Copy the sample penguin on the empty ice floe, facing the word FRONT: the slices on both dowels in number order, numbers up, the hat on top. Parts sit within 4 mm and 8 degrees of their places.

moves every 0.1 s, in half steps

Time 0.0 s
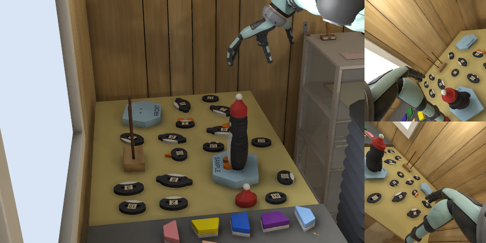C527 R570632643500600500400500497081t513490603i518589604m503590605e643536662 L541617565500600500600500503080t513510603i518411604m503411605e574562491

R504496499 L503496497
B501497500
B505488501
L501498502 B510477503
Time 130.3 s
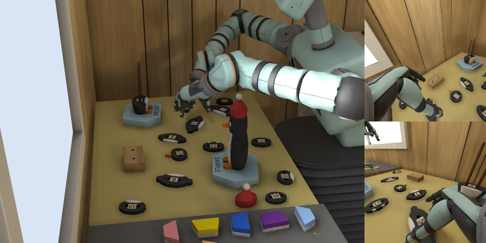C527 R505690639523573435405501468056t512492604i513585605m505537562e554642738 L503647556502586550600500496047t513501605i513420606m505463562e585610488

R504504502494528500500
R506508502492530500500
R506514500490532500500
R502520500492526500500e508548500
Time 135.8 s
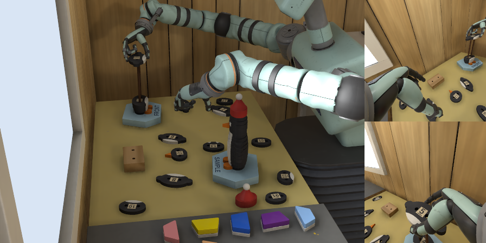C527 R459648659524568430406500467037t513506605i513574606m505538553e536640724 L503646556502586550600500496047t513501605i513420606m505463562e585610488

R504516500
R502520500
R502530498
R502546498
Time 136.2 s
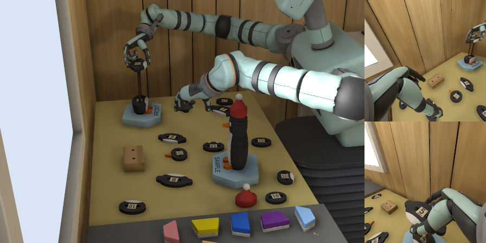C527 R459654658524568431406500467037t513506605i513574606m505538553e537643725 L503647556502586550600500496047t513501605i513420606m505463562e585610488

R502560498e500526498
R502566498
R502566496
R500566496
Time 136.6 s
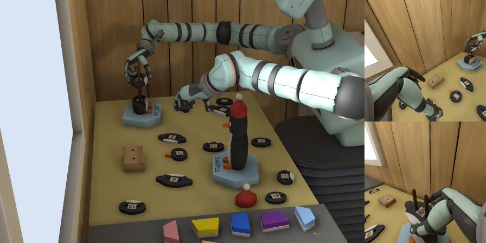C527 R459668658524568431406500467037t513506605i513574606m505538553e538649725 L503647556502587550600500496047t513501605i513420606m505463562e585609488

R500564496500498500500
R502554498
R502538498
R502524500
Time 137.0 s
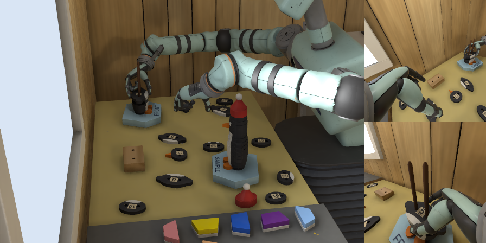C527 R459681657525568431406500466037t513506605i513574606m505538553e538656724 L503647556502587550600500496047t513501605i513420606m505463562e585609488

R502514500
R502506500
hold
hold
Rt501507500i500492500
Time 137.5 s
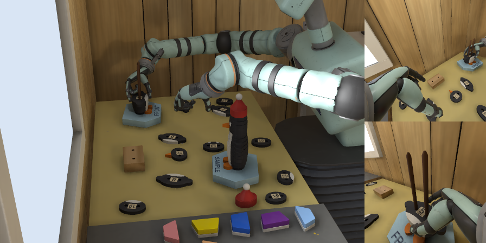C527 R459683657525568431406500466037t514506605i513574606m505538553e538657724 L503647556502586550600500496047t513501605i513420606m505463562e585609488

Rt500502500i500497500
Rt500499500i500501500
Rt500499500i500501500
R502494502t500498500i500502500
R500490508t500498500i500502500
R493478524t500494500i500506500m500500501
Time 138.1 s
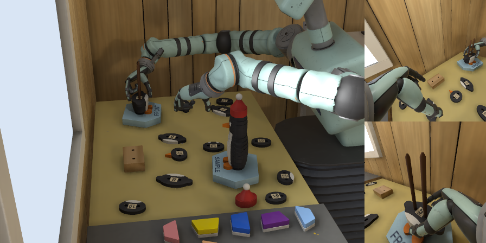C527 R459682659525568431406500466042t513503605i513577606m505538553e538657724 L503647556502586550600500496047t513501605i513420606m505463562e585609488

R487466538t499490500i500509500m500499504
R483456550t499491499i500508499m500498506
R487454554504502502500t500494499m500499506
R507464544516506506500m500500505
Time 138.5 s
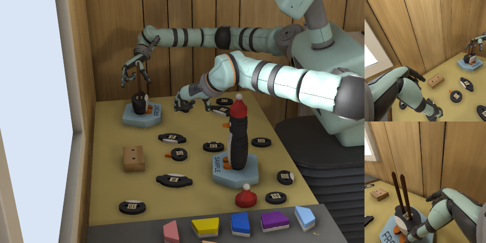C527 R455674669523570432406500467055t513493604i513586605m505536559e538653724 L503647556502586550600500496047t513501605i513420606m505463562e585609488

R529474531530510509500t500499500
R554484517542514513500m500500502
R570494510552518515500
R574506506556518513500
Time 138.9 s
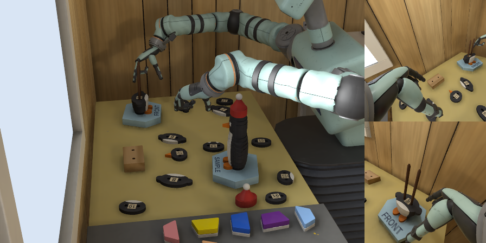C527 R467673674509590458402500479056t513492604i513586605m505536562e548641734 L503646556502586550600500495047t513501605i513420606m505463562e585609488

R572514504556518511500
R572524502556518507500
R570530502556518505500
R568538504556518505500
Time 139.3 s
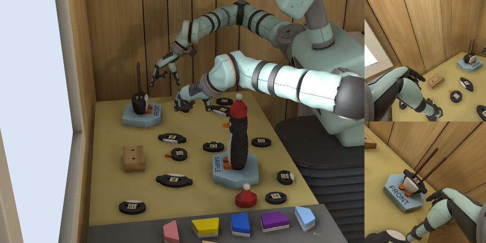C527 R482680675500600498400500493056t513492604i513586605m505536562e553633737 L503647556502586550600500496047t513501605i513420606m505463562e585609488

R566544503556518503500
R560552503550518501500
R550556501542514499500
R532548501528508499500
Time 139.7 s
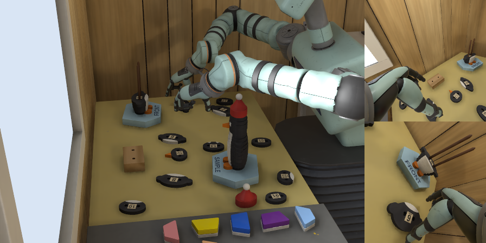C527 R494691677501595531400499504056t513492604i513586605m505536562e546637732 L503647556502587550600500496047t513501605i513420606m505463562e585609488

R514534500514504498500
R506518500
hold
hold
hold
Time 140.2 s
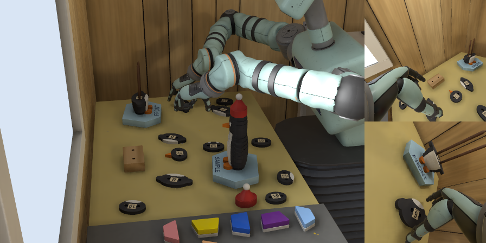C527 R495695677502594534400500506056t513492604i513586605m505536562e543640731 L503647556502586550600500496047t513501605i513420606m505463562e585609488

R504510498t500506501i500492501
R504522496500498500500t500512500i500487500
R504520496t500512500i500487500e492508494
R504508498t500509500i500496500
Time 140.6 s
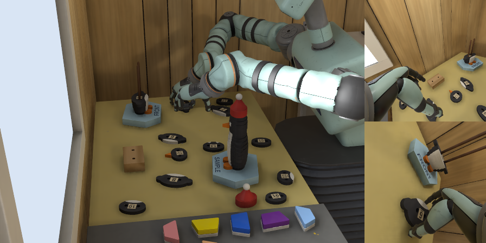C527 R495699676502594534400500505040t513503605i513574605m505536562e542641730 L503647556502587550600500496047t513501605i513420606m505463562e585610488

Rt500500499i500499500
R502498500t500502500i500494500
Rt501506500i501489500m500500498
Rt501511501i501487500m500500497
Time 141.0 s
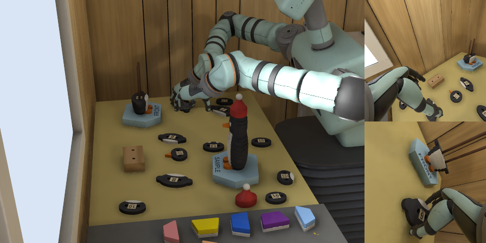C527 R495699676502594534400500505038t513503604i513572605m505536562e542641730 L503647556502586550600500496047t513501605i513420606m505463562e585610488

Ri501489500
Rt501513500i501488499m500500497
hold
R502494500m500500497
R500474500500496500500t501512499
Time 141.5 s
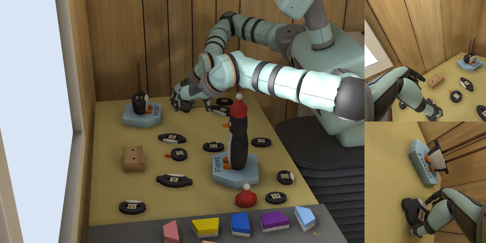C527 R495699676502594534400500505037t513504605i513571605m505536557e542641730 L503647556502586550600500496047t513501605i513420606m505463562e585610488

R498452496500490500500
R494446490500476500500m500500498
R488452484500460500500
R486466482500448500500
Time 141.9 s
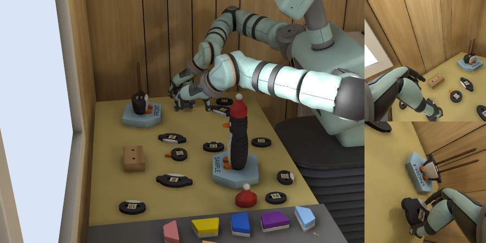C527 R493689674496594534401500487037t513504604i513571605m505536555e545636732 L503647556502586550600500496047t513501605i513420606m505463562e585610488

R484478480500442500500t500512500m500501498
R486486480500440500500
R490488482498440500500
R494492484498440500500
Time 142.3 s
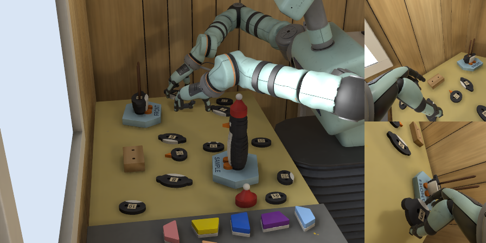C527 R490686670482594529417501445038t513504604i513571605m505537553e551635736 L503647556502586550600500496047t513501605i513420606m505463562e585610488

R494494486498444500500
R496498486498446500500
R498498486500448500500
R500498488500452500500
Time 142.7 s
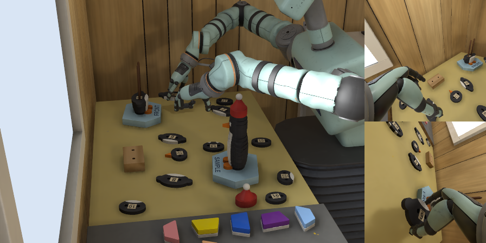C527 R488685666471594519446501416038t513504604i513571605m505537553e554634737 L503647556502586550600500496047t513501605i513420606m505463562e585610488

R502498490498454500500
R502500490498454500500
R500500490500454500500
R502500488500452500500
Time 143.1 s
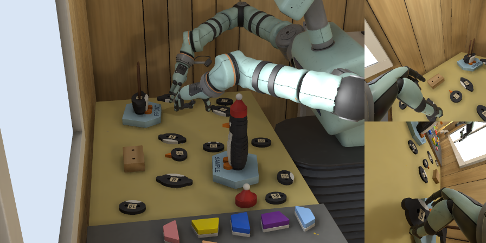C527 R488686663467594508478500402038t513504604i513571605m505537553e553635737 L503647556502587550600500496047t513501605i513420606m505463562e585610488

R504502486500448500500
R504504486500442500500
R504506484500438500500
R504508484500436500500e461530471
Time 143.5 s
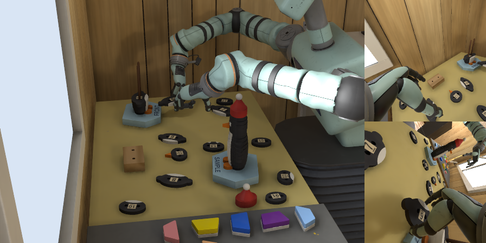C527 R488687659467594493521500402038t513504604i513571605m505537553e548641735 L503647556502587550600500496047t513501605i513420606m505463562e585610488

R506510484500436500500e459528467
R506516484500438500500e457530461
R506524484500442500500
R504532488500456500500
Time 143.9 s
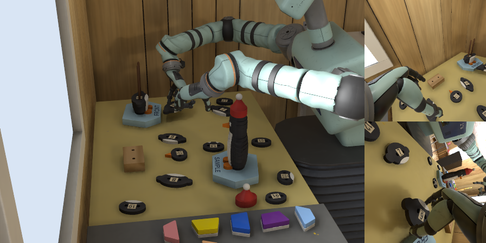C527 R489691656474594478563500423038t513504604i513571605m505537553e540647727 L503647556502587550600500496047t513501605i513420606m505463562e585609488

R504540494502472500500
R502532498502486500500
R502520500
R502508500
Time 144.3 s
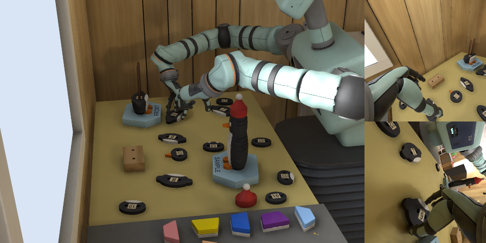C527 R490699655477594475573500432038t513504604i513571605m505537553e537651724 L503647556502587550600500496047t513501605i513420606m505463562e585609488

hold
R502498500
hold
Rt501509500i500492500
R502500500t500503500i500497500
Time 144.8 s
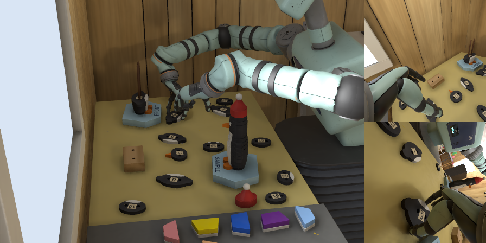C527 R490699655477594475573500432038t513504604i513571605m505537553e537651724 L503647556502586550600500496047t513501605i513420606m505463562e585609488

Rt500499500i500501500
Rt500499500
R502498500t500498500i501502500
R502494500t500498500i501503500
R502486500t500495500i500508500m500500501
R502468500t500491500i500513500m500499505
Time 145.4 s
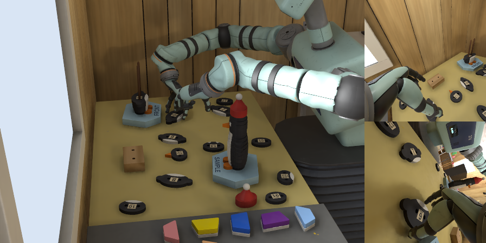C527 R490697654477594476573500432047t513498604i513578605m505537553e537651724 L503647556502587550600500496047t513501605i513420606m505463562e585609488

R502452500500502500500t500493500i500508500m500500505
R502452500502512498500t500497500i500505500m500500505
R502462498506524494500m500500505
R502476498510538488500
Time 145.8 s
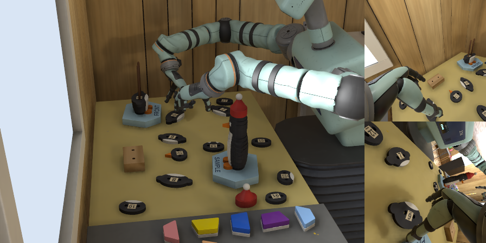C527 R490689654477596482563500422056t513493604i513585605m505537560e538646725 L503647556502586550600500496047t513501605i513420606m505463562e585609488

R500484498512548484500m500500503
R500490500510554482500
R500496498508558480500e504478506
R500498500506558478500
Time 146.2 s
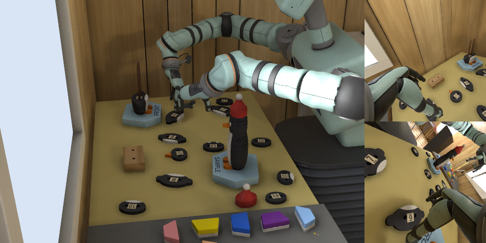C527 R490688655488599497526501403056t513493604i513586605m505537562e539641727 L503647556502586550600500496047t513501605i513420606m505463562e585610488

R500498500504558478500
R500498500500558478500
R500498502498558478500
R500498502496558478500
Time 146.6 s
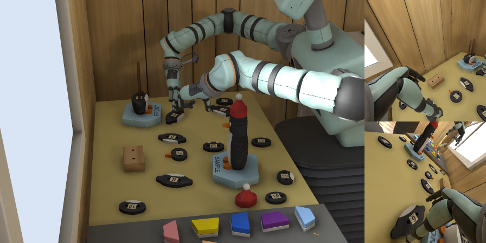C527 R490688655505600500481501402056t513493604i513586605m505537562e541638729 L503647556502586550600500496047t513501605i513420606m505463562e585610488

R498500502494558478500
R500500504492558480500
R500500506490558480500
R502500504486558482500
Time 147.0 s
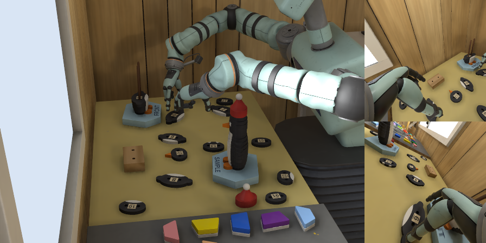C527 R489689655518598488441501419056t513493604i513586605m505537562e545635731 L503647556502586550600500496047t513501605i513420606m505463562e585610488

R502500504484558484500e518486512
R502498506484556486500
R502498506482556488500
R502500504482552490500
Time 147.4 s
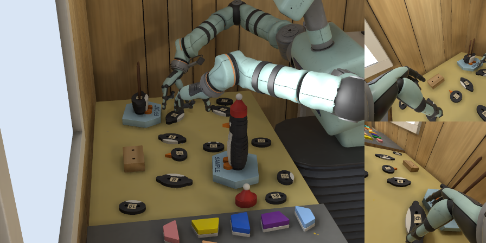C527 R489689656518593467413500451056t513493604i513586605m505537562e550632735 L503647556502586550600500496047t513501605i513420606m505463562e585610488

R504500504482546492500
R504500504484542494500
R504500502486538496500
R504500502488536498500
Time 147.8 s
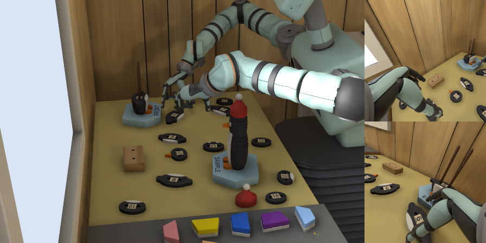C527 R490689656510587452402500480056t513493604i513586605m505537562e553631737 L503647556502586550600500496047t513501605i513420606m505463562e585610488

R504502502488534498500
R504502502486534498500
R504504502486534500500
R504510502486536502500
